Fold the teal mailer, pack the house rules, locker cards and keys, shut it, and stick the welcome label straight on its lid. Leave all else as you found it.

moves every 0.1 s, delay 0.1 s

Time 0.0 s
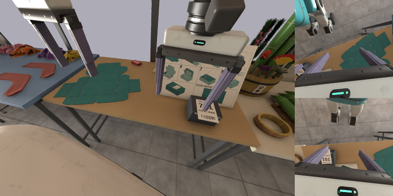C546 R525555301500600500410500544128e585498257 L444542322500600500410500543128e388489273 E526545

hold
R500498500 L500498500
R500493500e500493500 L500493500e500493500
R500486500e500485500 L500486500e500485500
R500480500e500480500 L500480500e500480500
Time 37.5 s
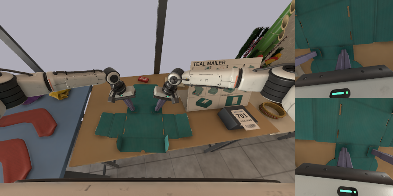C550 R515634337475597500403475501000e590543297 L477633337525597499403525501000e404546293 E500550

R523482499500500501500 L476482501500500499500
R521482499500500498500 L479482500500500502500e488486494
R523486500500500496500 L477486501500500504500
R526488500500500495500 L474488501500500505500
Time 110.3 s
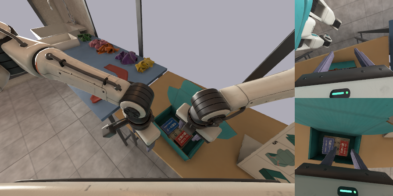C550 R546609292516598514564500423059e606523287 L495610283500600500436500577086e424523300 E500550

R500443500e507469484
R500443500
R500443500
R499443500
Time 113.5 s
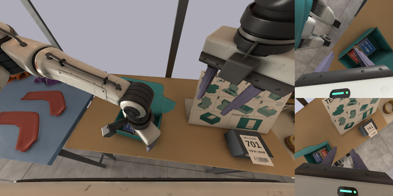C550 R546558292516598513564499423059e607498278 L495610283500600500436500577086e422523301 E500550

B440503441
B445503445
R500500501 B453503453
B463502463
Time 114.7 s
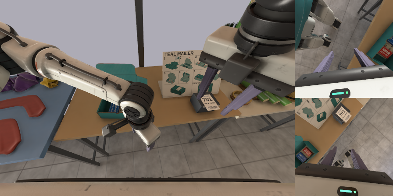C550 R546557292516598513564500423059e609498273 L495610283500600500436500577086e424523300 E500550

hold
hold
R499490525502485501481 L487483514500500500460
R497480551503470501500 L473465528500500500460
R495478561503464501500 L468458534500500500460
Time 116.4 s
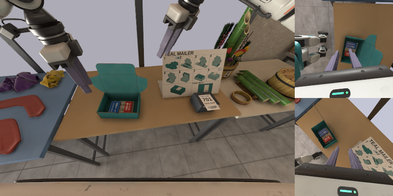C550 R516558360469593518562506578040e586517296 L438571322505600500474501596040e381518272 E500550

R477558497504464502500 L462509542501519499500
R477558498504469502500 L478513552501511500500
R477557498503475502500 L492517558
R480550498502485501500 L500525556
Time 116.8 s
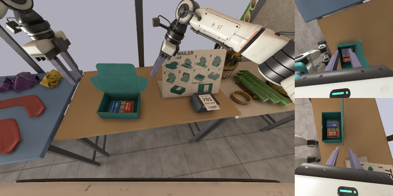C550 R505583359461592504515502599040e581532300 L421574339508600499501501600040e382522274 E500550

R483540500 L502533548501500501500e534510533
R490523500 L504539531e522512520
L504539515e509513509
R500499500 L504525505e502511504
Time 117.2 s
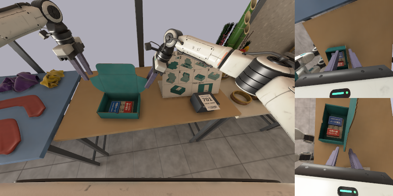C550 R498600358460591500501500600040e575541301 L420588358507600499502501600040e395526287 E500550

Le499505500
hold
L501500501
hold
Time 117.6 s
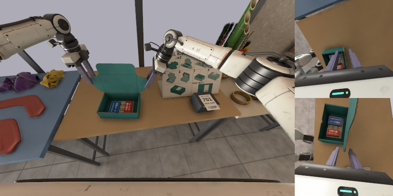C550 R498600359460591501502500600040e575541302 L421594360507600500501500600040e395529288 E500550

R500500500500500500460 L501500500500500500460
hold
L500500500
hold
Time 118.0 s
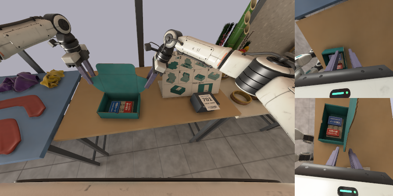C550 R498600359460591501502500600029e575541302 L421594360507600500501500600035e395529288 E500550

hold
hold
R500500499500501500500 L500500499500499500500
R500500494500508500500 L501500494500491500500
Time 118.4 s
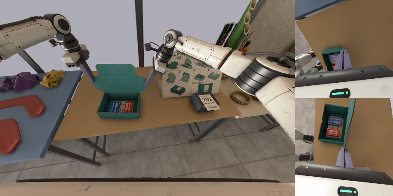C550 R498600358460591501502500600002e575541302 L421594360507600500501500600002e395529288 E500550

R500499488500517500500 L502501489500482500500
R499499484500526500500 L504501486500474500500
R496499484499532500500 L504501486500468500500e488495490
R492499484499535500500 L505501487499465500500
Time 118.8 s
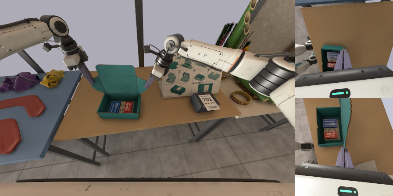C550 R498600353462591513531499595002e583540300 L422594355506600503471499596002e390529284 E500550

R490499485499537500500 L507501488499463500500
R488499487499537500500 L509501489499463500500
R486500488499537500500 L510501490499463500500
R484500490499537500500 L512501491499463500500
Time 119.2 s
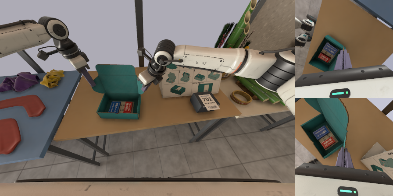C550 R494600347474591531576500565002e583536300 L425594350504600506426499567002e386527280 E500550

R483500492499536500500 L512501493500463500500e502493501
R483500494500535500500 L512501495501465500500e502494501
R483501495502533500500 L512502495502467499500e501498501
R486503495506528501500 L511503494506472498500e494499494
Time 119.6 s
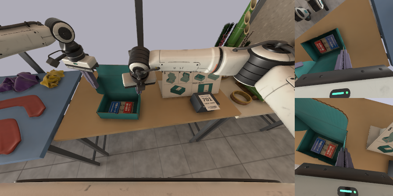C550 R487600344493591541599500516002e568533303 L430594347501600508402499519002e387526280 E500550

R489505493510521501500 L508506492510478498500
R493508491515513501500 L504509488515486498500
R496511489518506500500 L500511486519494499500
R498513489521502499500e484505499 L499514484521498500500
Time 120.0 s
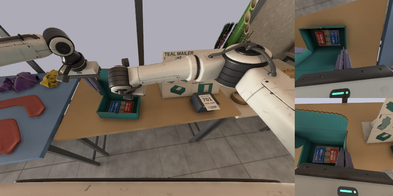C550 R483603341505582558599502489002e555534303 L433597343499596527400501492002e381526275 E500550

R500514489521499499500 L499515485521500500500
R502512491517495498500 L498513488517504501500
R503509494512493496500 L497509492511508503500
R502505497506495497500 L498505496505506503500
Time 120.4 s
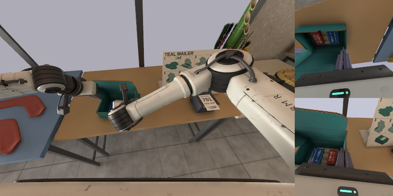C550 R484609337503562579600502494002e549538302 L433603337500584554400503496002e372532261 E500550

hold
hold
hold
L501500500499500501540
L501500500499500501540
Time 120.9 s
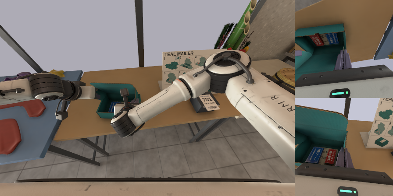C550 R484610336502559580600500497002e548538302 L432603337501582557400501500002e370534258 E500550

L501500500499500500540
L501501500499500500540
L500501500499500500540
L500500501499500501540
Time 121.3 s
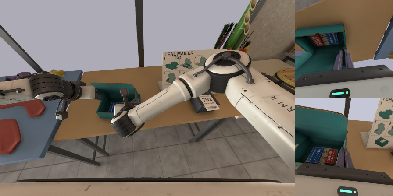C550 R484610336502559581600500497002e548538302 L433603337501583556400501500020e370534259 E500550

L499499501500500500525
L500499500500500500500
hold
L500500500
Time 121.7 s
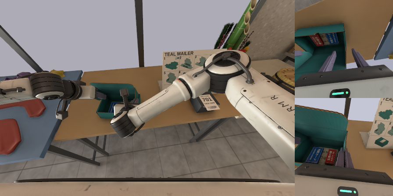C550 R484610336502559581600500497002e548538302 L432603337500583556400501500066e370534259 E500550

L500489494500501500500
L500469481499502501500
L501458475495509505500
L503460478488519509500
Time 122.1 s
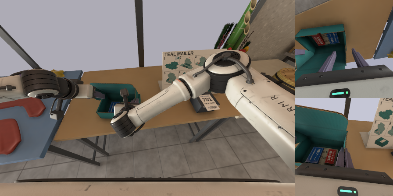C550 R484610336502559581600500497002e548538302 L433597333501583556400500501066e369532256 E500550

L505463483484526512500
L506463484483529513500e512474516
L510465488484530513500
L515470497485531511500
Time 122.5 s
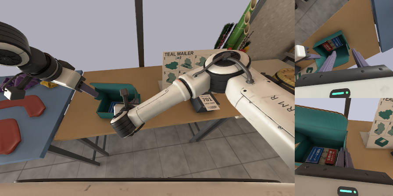C550 R484609336502559581600500497002e548538302 L434580324503593537408488536066e371524258 E500550

L524479509487532509500
L534487521490533507500
L540492528492534505500
L540494530492535504500e545489539
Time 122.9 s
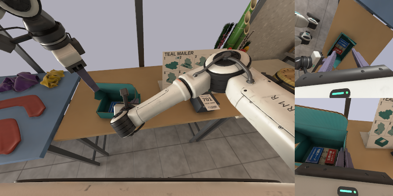C550 R484609336502559581600500497002e548538302 L445570328502599517437488577066e383515273 E500550

L539495529493535504500
L539494529493534504500
L538505527495528503500
L537522522497517502500
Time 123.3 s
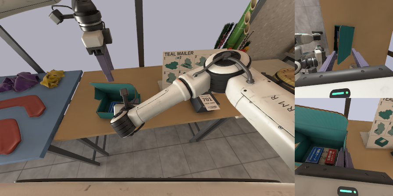C550 R484609336502559581600500497002e548538302 L462567340501600503485497599066e405512290 E500550

L528529510500508501500
L513522496
L501514487
L498512486
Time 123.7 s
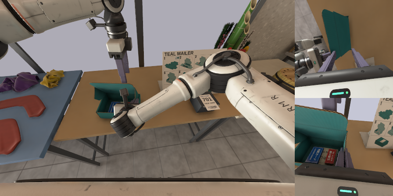C550 R484609336502559581600500497002e548538302 L474577344499600500502500600066e417516296 E500550

L498515488e490502497
L499518490
L499520493
L499521496
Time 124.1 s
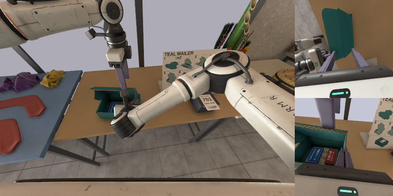C550 R484610336502558581600500497002e547538302 L474582339500600501502499600066e413518295 E500550

L499520499499500500500
L499519502
L499518504499499500500
L499518505498499501500
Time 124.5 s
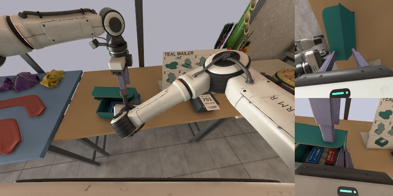C550 R484609336502559581600500497002e548538302 L474589338500600499502501600067e412521296 E500550

L499518505498500501500
L499517504
L499513503500500500500
L499508502
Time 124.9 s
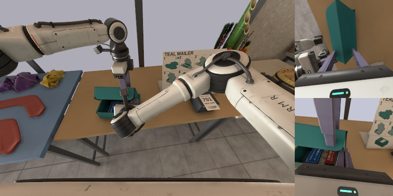C550 R484609336502559581600500497002e548538302 L474595339500600496501504600066e414525297 E500550

hold
hold
hold
R500501500500500501518 L499502501501499500472
hold
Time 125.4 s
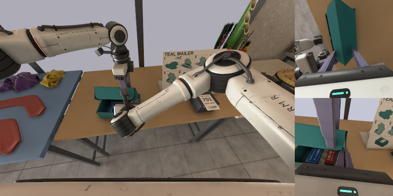C550 R484609336502559581600500497002e548538302 L474596339500600495502505600067e414526297 E500550

hold
hold
hold
hold
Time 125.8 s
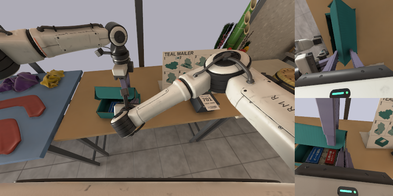C550 R484609336502559581600501497002e548538302 L474597340500600496501504600042e414526297 E500550

R501500501500500500500 L500500500499500500500
R500500500
R500502492 L500501500
R499505478
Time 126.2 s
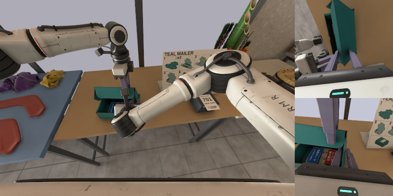C550 R484610336502559581600501497020e548538302 L473597340500600496501504600041e414526297 E500550

R510503475
R529497484e514487503
R540492494495500500500e535475504 L500503498502500500500
R537489499485499502500e556472502 L500506495507500500500
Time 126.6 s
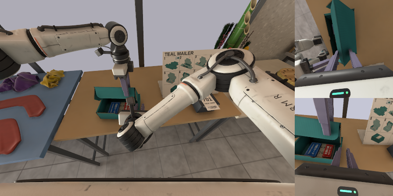C550 R492610327501560580600501498020e550538302 L474597340500600496501504600041e414526297 E500550

R533488500477499503500 L499510491513500500500
R531486499475499503500 L499514488517500500500
R530485498475499503500 L499518487519500500500e480498490
R530485499476498504500 L499519487520500500500
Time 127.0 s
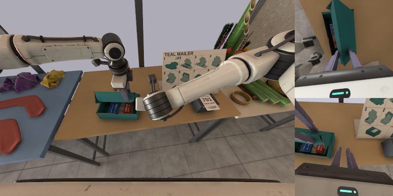C550 R507604327497582557600504499020e576527301 L473601336500598518501482598040e407525294 E500550

R530485499476498504500 L499519489519500500500
R530485498476498503500 L499518491517500499500
R522488498481499503500 L499516493514500499500
R510494499490499502500 L500514495512500500500
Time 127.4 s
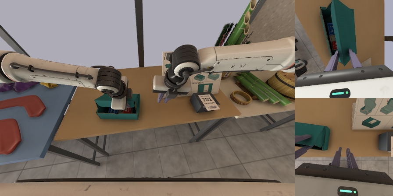C550 R519597327491596526600510499020e597523293 L473608332500589545501455589041e402527292 E500550

R503499499 L500513496510500500500
R500501500500500499500 L500512497509500500500
R500501500 L500509498507500500500
L500506499
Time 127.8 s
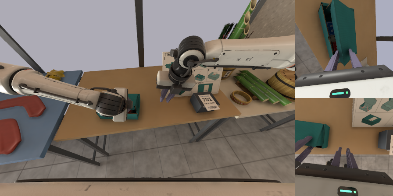C550 R521597326490597520599510499020e599523292 L473613330500581559501441581041e402532293 E500550

hold
hold
L499503496487500500517
L499504492475500501500
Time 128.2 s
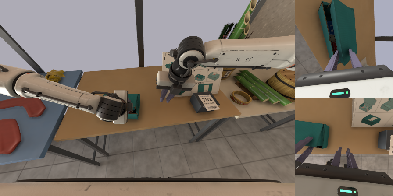C550 R521597326490597521599510499020e599523292 L473613329500581559501441581041e403533293 E500550

L499503493473500500500e502485499
L500502495477500500500e504490501
L501501497480500500500
L500503497480500500500
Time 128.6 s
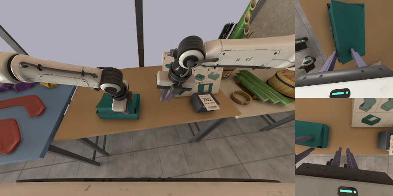C550 R521596326490597521599510499020e599523292 L473614327500597526501474597058e403528293 E500550

L500504498481500500500
R500500500 L500506498482500501500
L500507498484500501500
L500508499488500500500
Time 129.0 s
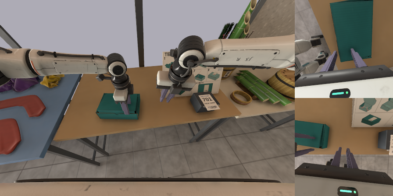C550 R521596326490597521599510499020e599523292 L473615326500600498501502600058e407530295 E500550

L500509499493500500500
L500509500
L500507500
L500506500
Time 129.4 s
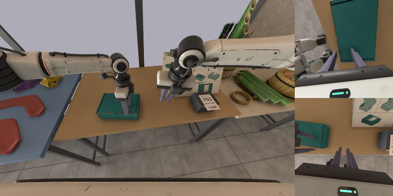C550 R521596326490597521599510499020e599523292 L473618326500599489501511599058e410533297 E500550

hold
hold
R521491499501502510512 L500479500
R541481498502504521500 L500459500e497478497
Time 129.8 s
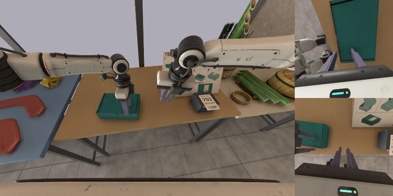C550 R521596326489597521599512499020e600523291 L474618325500599489501511599058e410534296 E500550

R552476495502505525500 L501466500
R551478495502505525500 L500488499
R550482498502505525500
R553486498502505525500
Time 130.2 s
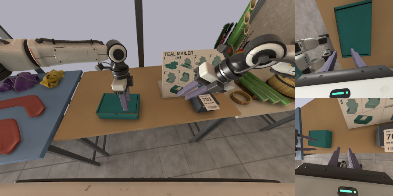C550 R543586324456586526588547493032e628531264 L473606326500599489501511599058e409527296 E500550

R555490497502505525500
R555493497502505524500
R555496497502504524500
R555498496502504525500
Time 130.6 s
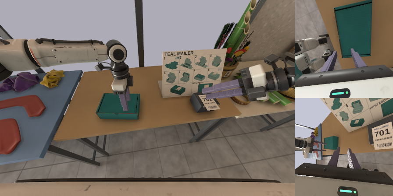C550 R567582323430564533564576488032e638536233 L473606326500599489501511599058e409527296 E500550

R554502496502504525500
R554506497502504525500
R553510498502505525500 L500500500
R552512498502505524500
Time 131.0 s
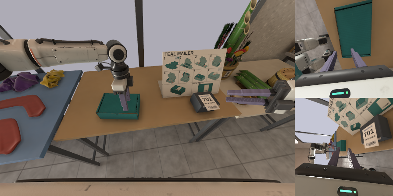C550 R591584322414533539530594487032e638537225 L473606326500599489501511599058e409527296 E500550

R545511499503504520500
R535509500502504515500e497510530
R518505500501502509500
hold
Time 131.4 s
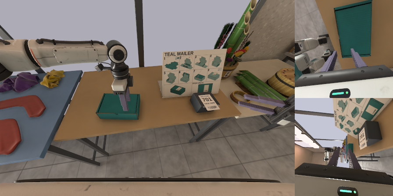C550 R609589321411508545503599489032e637542236 L473607326500599489501511599058e409528296 E500550

R499500501
hold
hold
hold
hold
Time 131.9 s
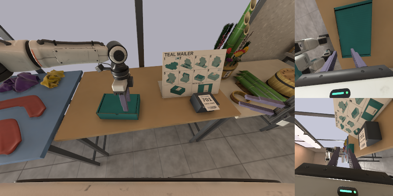C550 R609589321411506545502599489032e637542238 L473607326500599489501511599058e409528296 E500550

R499500500
R499499500
R499499500
hold
hold
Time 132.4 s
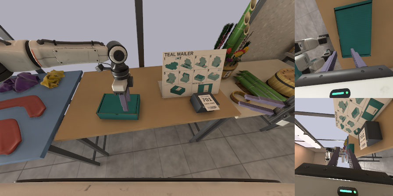C550 R609589321411506545502599489032e637542238 L473607326500599489501511599058e409528296 E500550

hold
R500518500
R500536500
R499544500e492522529
R499543501e489525528
